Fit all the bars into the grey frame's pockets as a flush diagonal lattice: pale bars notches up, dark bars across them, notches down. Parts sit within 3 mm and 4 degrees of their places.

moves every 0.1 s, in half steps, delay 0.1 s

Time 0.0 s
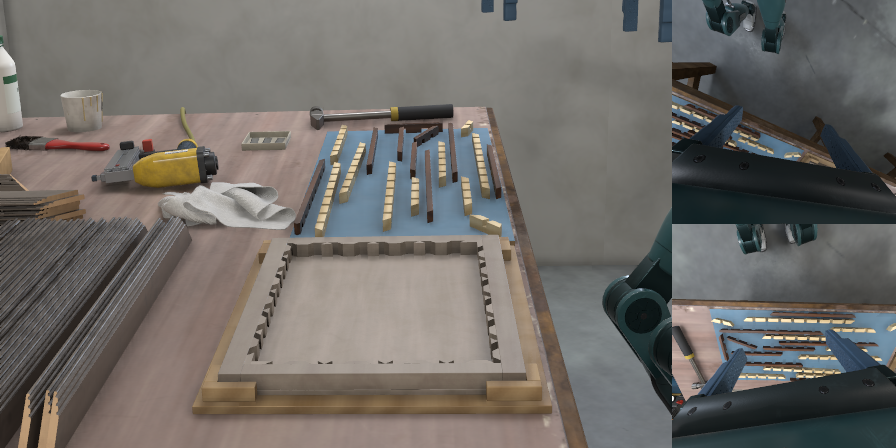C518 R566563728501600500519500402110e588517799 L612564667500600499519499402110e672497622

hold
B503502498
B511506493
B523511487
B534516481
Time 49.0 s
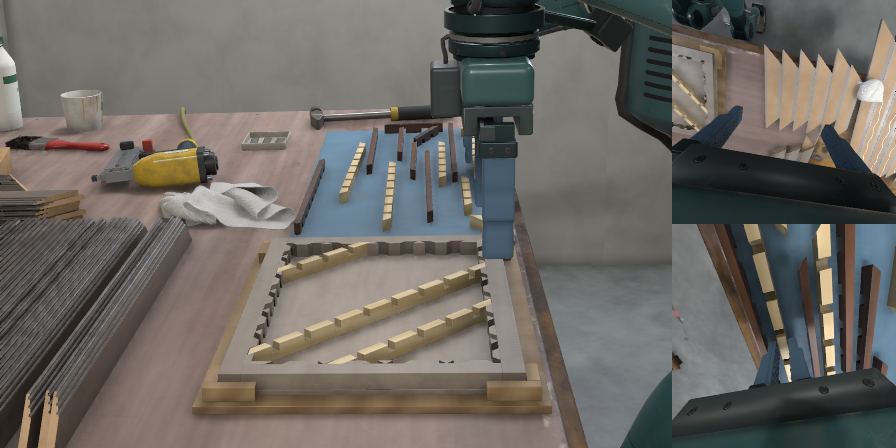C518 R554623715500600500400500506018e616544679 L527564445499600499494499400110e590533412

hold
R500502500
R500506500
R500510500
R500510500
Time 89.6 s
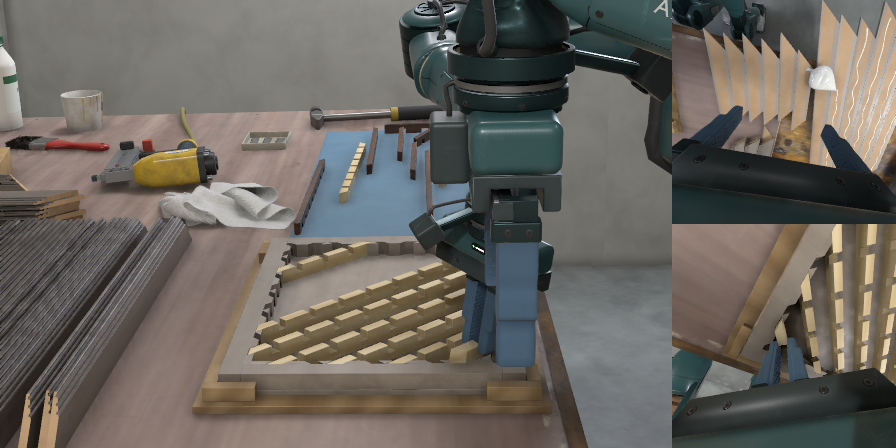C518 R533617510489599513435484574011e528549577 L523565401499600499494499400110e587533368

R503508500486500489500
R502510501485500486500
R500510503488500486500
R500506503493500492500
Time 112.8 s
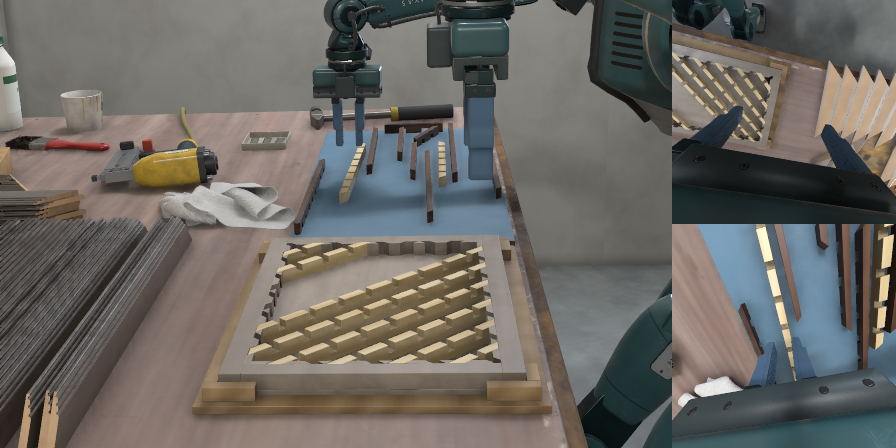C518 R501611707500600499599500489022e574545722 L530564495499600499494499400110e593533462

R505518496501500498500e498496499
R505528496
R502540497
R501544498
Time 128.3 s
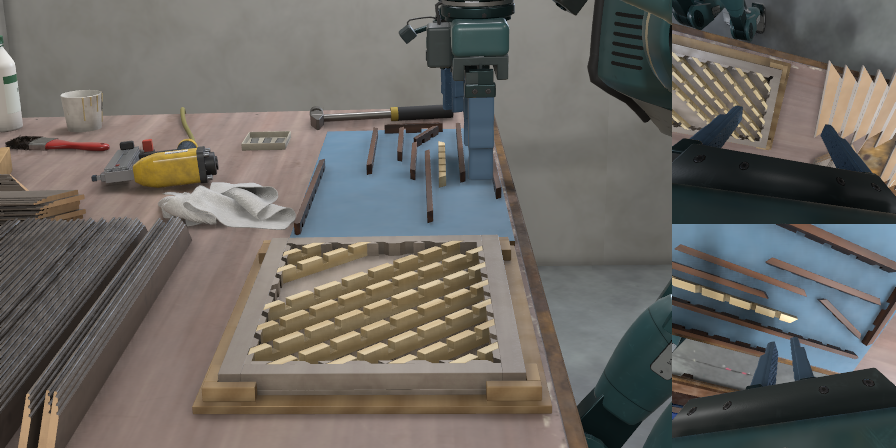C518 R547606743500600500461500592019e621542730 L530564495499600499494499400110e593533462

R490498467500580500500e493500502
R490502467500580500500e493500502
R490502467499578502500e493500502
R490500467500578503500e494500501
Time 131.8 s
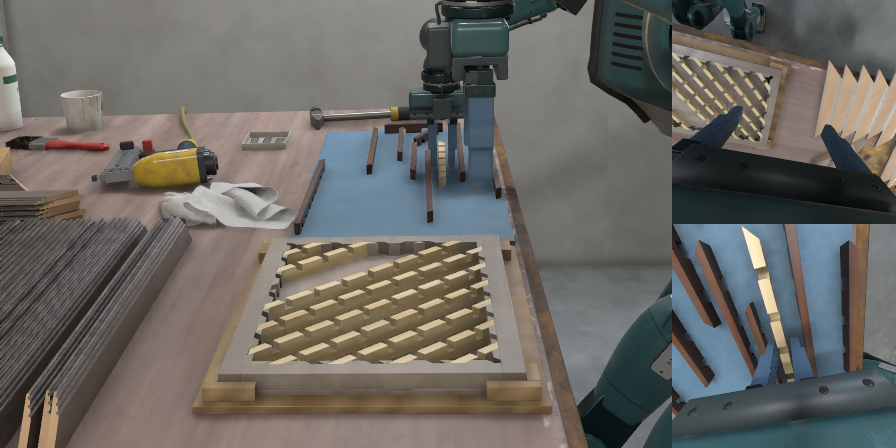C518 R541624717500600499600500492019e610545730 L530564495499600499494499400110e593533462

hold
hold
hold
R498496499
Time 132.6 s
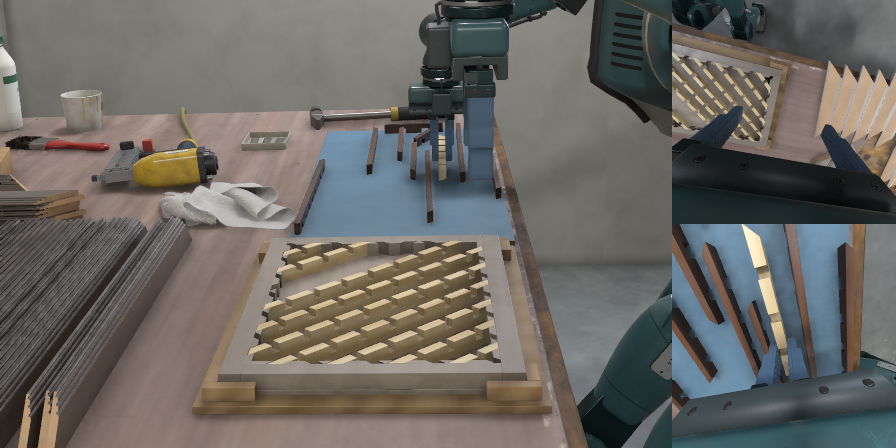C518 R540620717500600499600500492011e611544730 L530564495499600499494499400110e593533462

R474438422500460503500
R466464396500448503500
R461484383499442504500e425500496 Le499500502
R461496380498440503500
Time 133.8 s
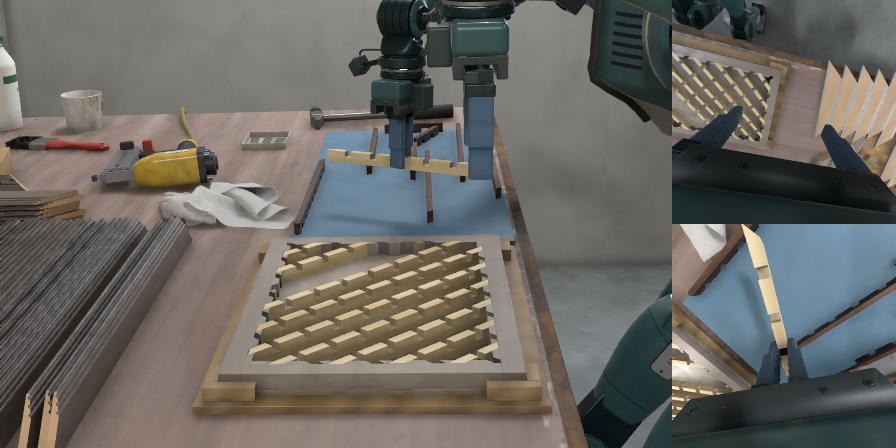C518 R519607649497600492543508590011e563545715 L530564495499600499494499400110e593533462

R464498379496440502500e420508414
R464500379494440501500e427506407
R465500381494440501500
R465500381496440499500
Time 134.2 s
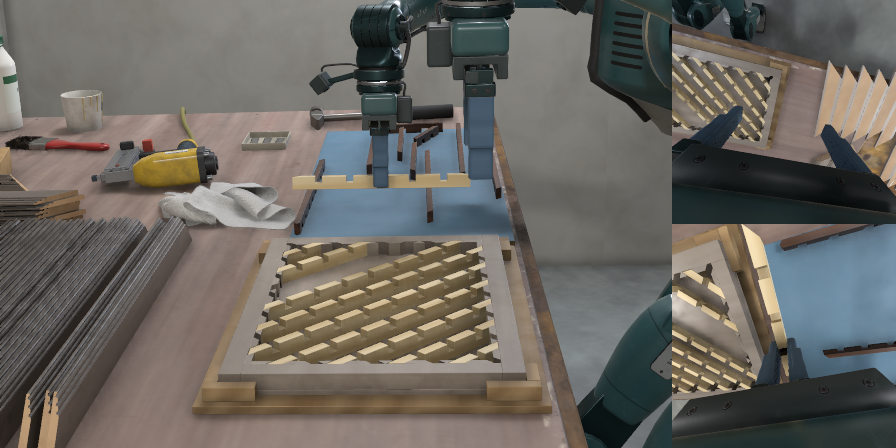C518 R511607622501599488499512599011e545547696 L530564495499600499494499400110e593533462

R464500382496442499500
R464502385496442499500
R469506396496446499500
R474510412496456499500
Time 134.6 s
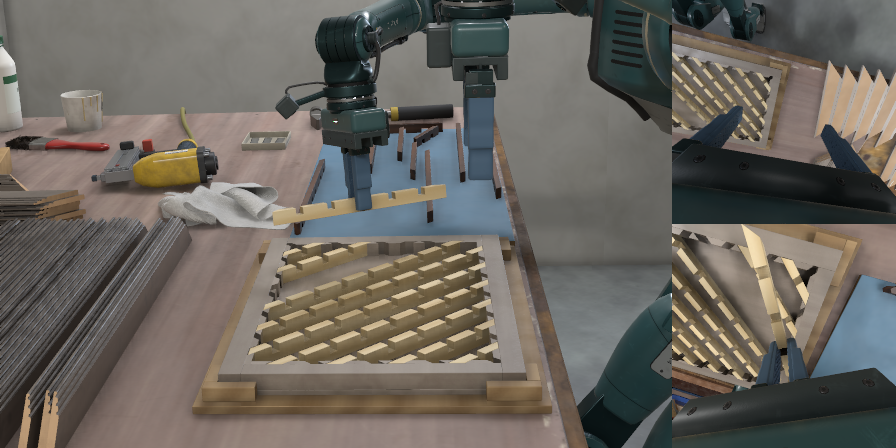C518 R504607596508599486456516588011e534549671 L530564495499600499494499400110e593533462

R482514441497470500500
R489518469499484502500
R494522491
R497524500
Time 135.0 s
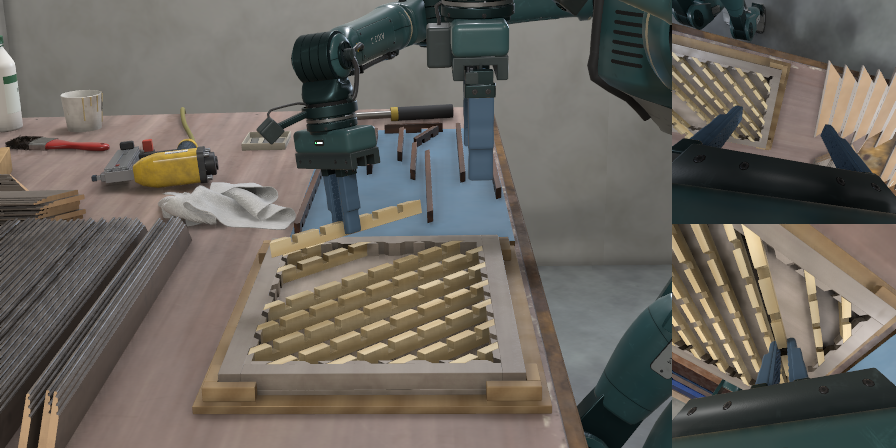C518 R500610582511598487436517574011e532551654 L530564495499600499494499400110e593533462

R498520503500500500500
R499514502
R500508500
R500506500
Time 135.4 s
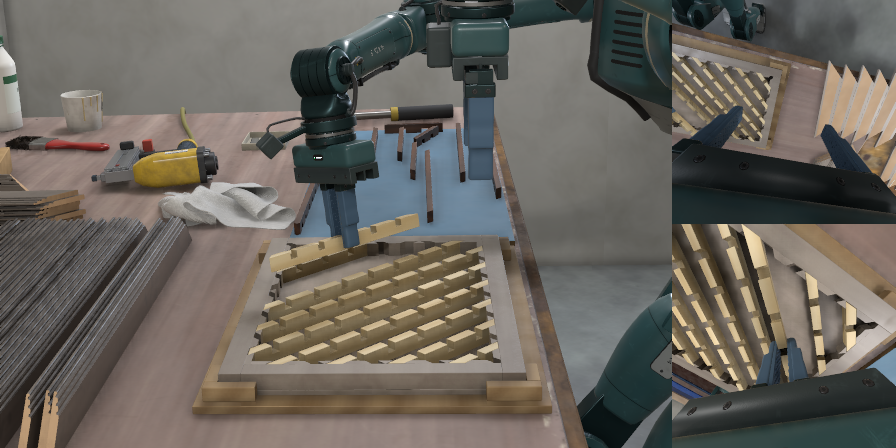C518 R499614582511598487435517574011e532553653 L530564495499600499494499400110e593533462

hold
hold
hold
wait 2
R497512500498500499500
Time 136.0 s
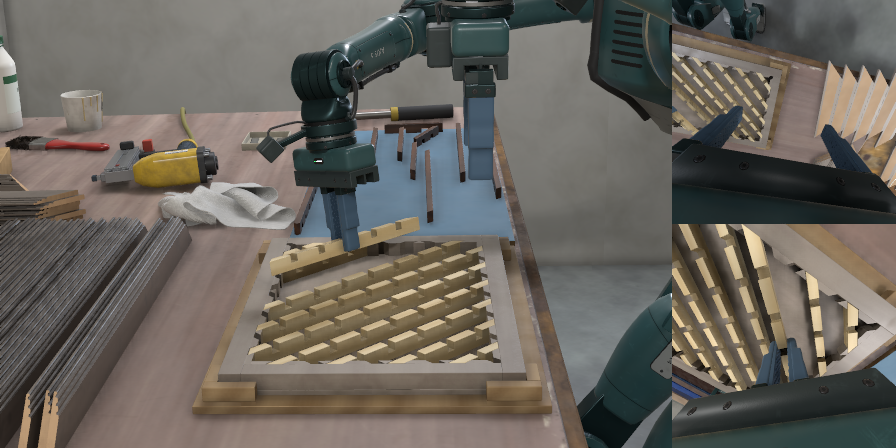C518 R500615582511598487435517574011e532553653 L530564495499600499494499400110e593533462

R497526500
R500526500498500499500
R500518500
R498508503
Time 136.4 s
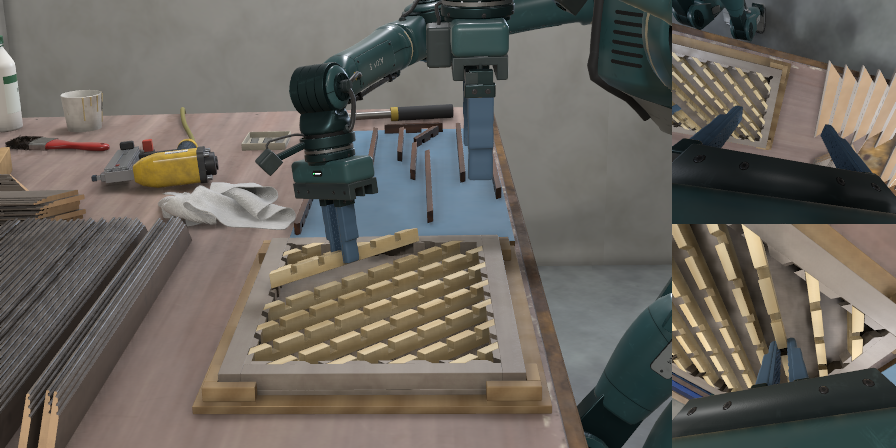C518 R499619582512598486435519574011e533555653 L530564495499600499494499400110e593533462

R496506505
R496506505503500502500
R496502505506502505500
R495502504511502508500
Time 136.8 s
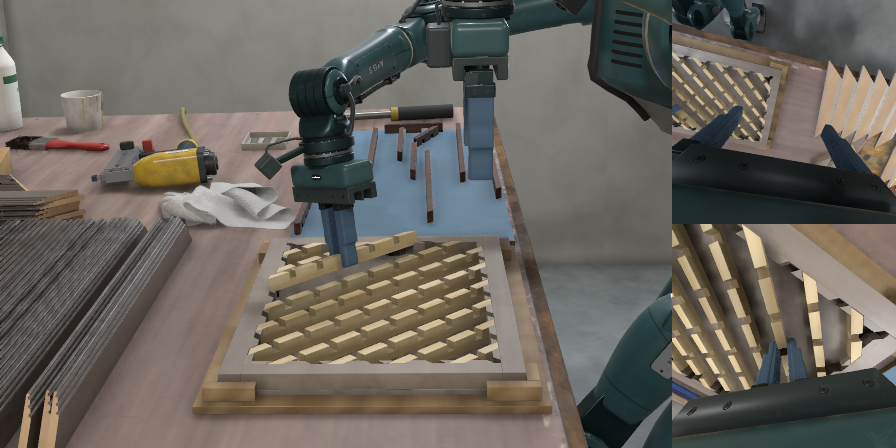C518 R499620583511599487435517574011e533556653 L530564495499600499494499400110e593533462

R495504504513500512500
R496508502515500514500
R499512502513500512500
R500514500510500507500
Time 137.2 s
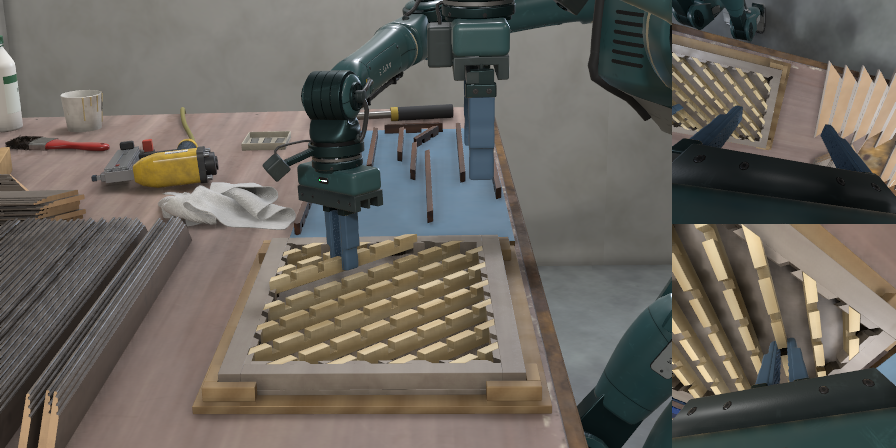C518 R499621583503600496434505575011e533554650 L530564495499600499494499400110e593533462

R500514500
R500510500
hold
hold
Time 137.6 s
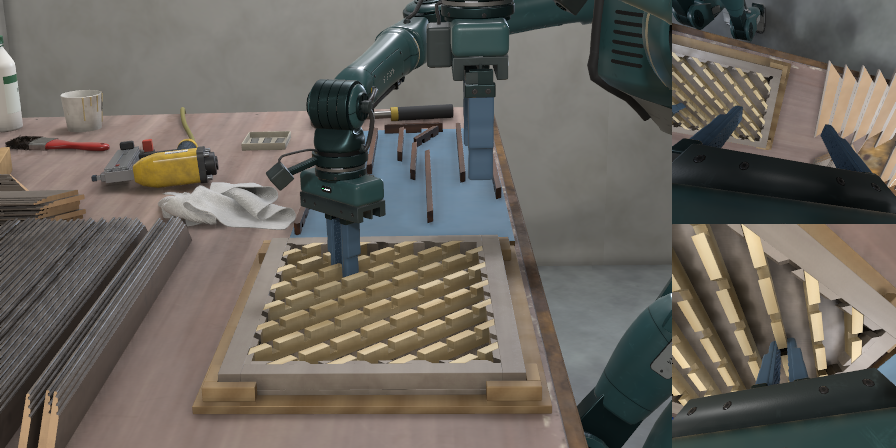C518 R499623583501600499434501575011e533554649 L530564495499600499494499400110e593533462

hold
R500500500499500502510
R500500500499500502509
hold
hold
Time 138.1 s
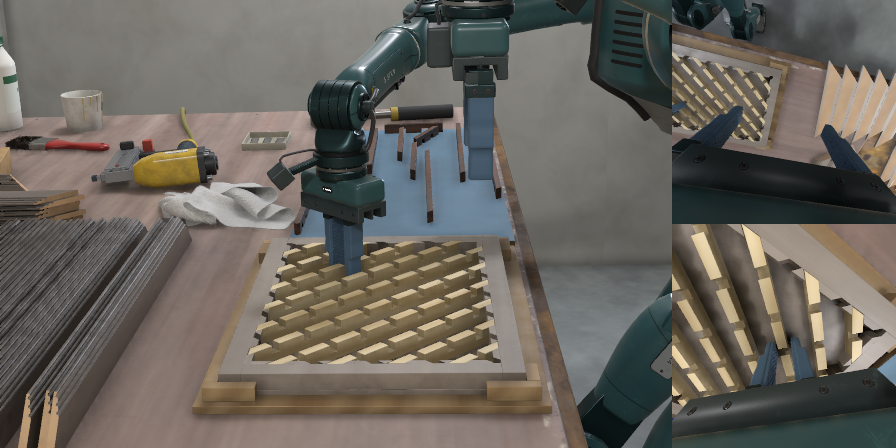C518 R499624583501600499434501575020e533554649 L530564495499600499494499400110e593533462

R498490499
R500472500
R503448512500506500500
R509426537500518500500
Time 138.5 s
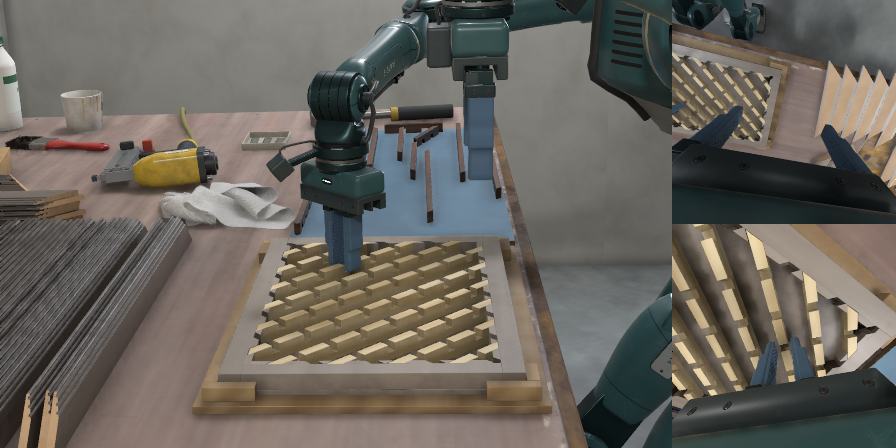C518 R499619583500600499435501576020e533553649 L530564495499600499494499400110e593533462

R516428568498530499500
R524452601500542500500
R528478619501550498500
R530492626500554497500
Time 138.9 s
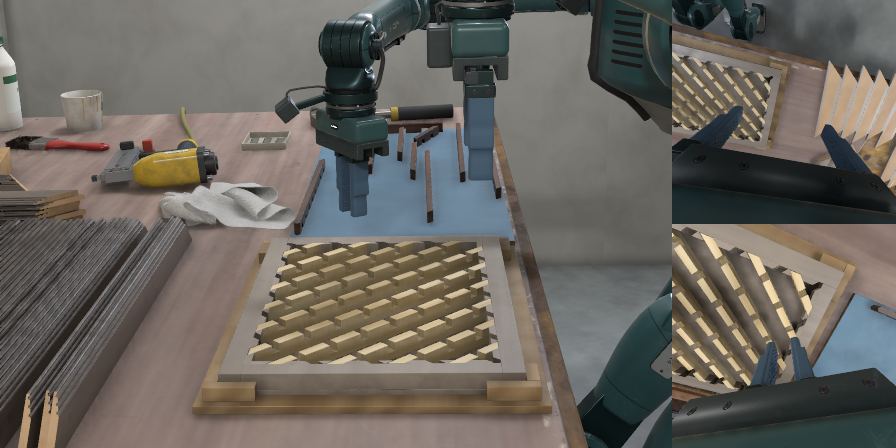C518 R503607600500600499456501590020e533546666 L530564495499600499494499400110e593533462

R531500624498554499500
R532502627500554500500
R532502627501554498500
R530504626501554498500e569490598
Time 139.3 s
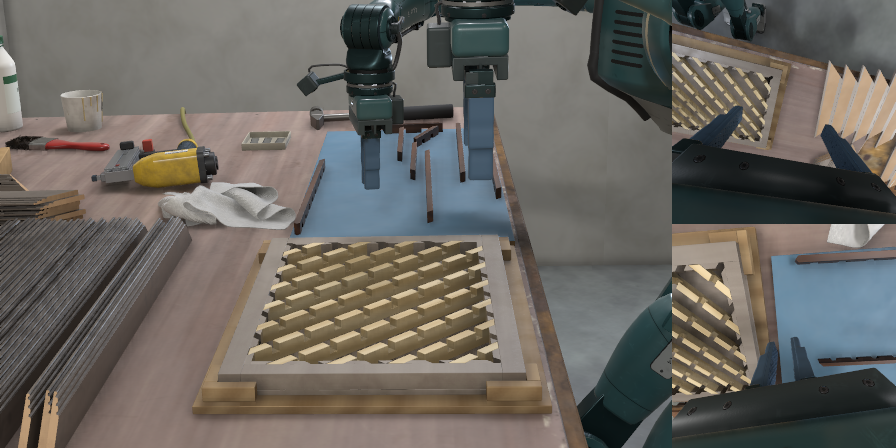C518 R509606627499600498495502600020e542545692 L530564495499600499494499400110e593533462

R530504626501554498500
R532500627501554498500
R532500627500554497500
R531502624500554497500
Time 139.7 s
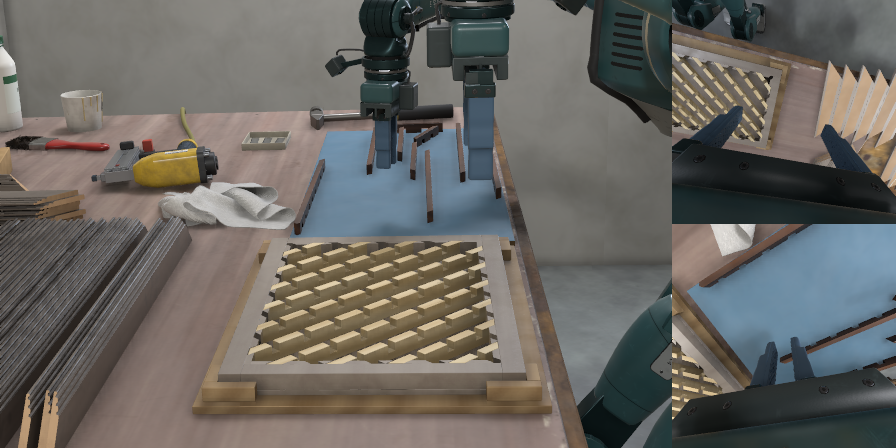C518 R516606654499600499535501594020e559543712 L530564495499600499494499400110e593533462

R531502624501554498500
R530502626503554500500
R530500626501552498500
R531500624500552500500
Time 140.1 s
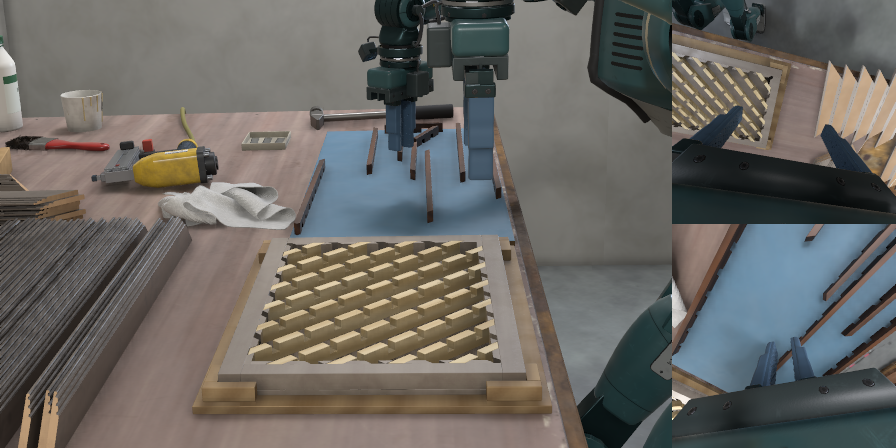C518 R522606682500600499570501572020e581544725 L530564495499600499494499400110e593533462

R531500624500554500500
R531500624501554498500
R530500623501552498500
R530500623500552500500
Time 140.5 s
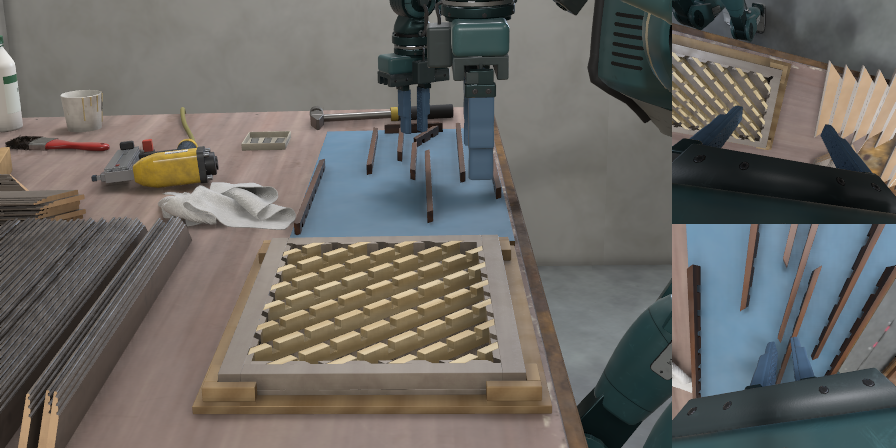C518 R529606709500600499592500538020e599544730 L530564495499600499494499400110e593533462

R530502623500554500500
R531502624501554498500
R530500623501552498500
R530500623500552500500
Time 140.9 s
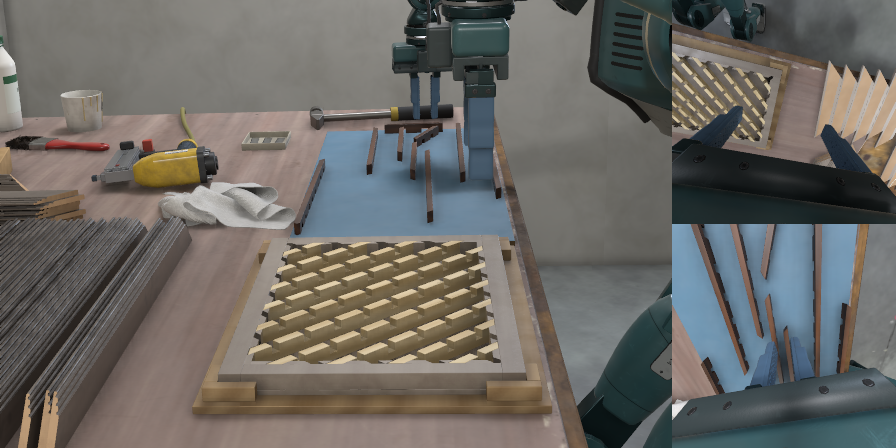C518 R535606736500600499600500499020e609544730 L530564495499600499494499400110e593533462

R530502616502550501500
R526502605503544500500
R518504579501534498500
R510506550500522500500
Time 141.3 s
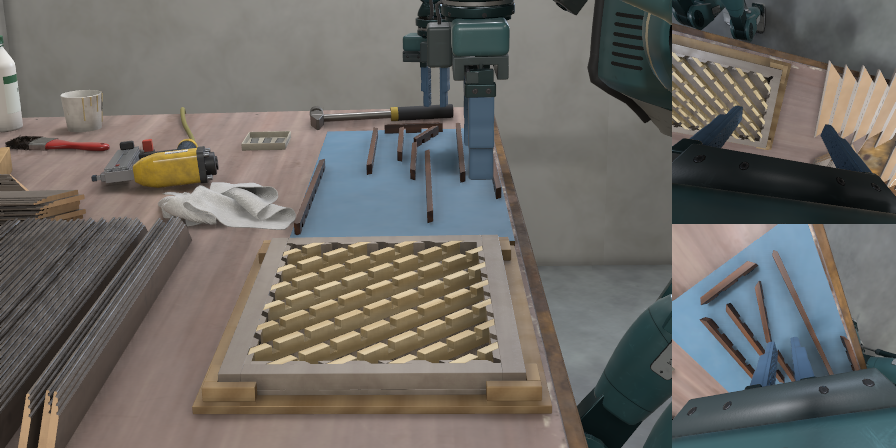C518 R541607762500600499592499461020e609544730 L530564495499600499494499400110e593533462

R503512525502512501500
R502518511
R500520503
R500516500
